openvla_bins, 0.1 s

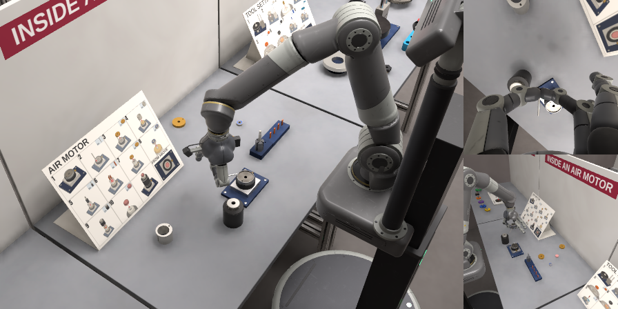R -44 69 1572, -4 71 71, -30 -68 67, 0, tips 0 -12 157, 30 100 174, 0 7 159, -30 107 171. Base. Camera 1311, 1 -70 -71

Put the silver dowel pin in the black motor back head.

130 125 127 125 115 129 0 128 128 128 128 128 128 128 128 128 128 128 128 128 128 128
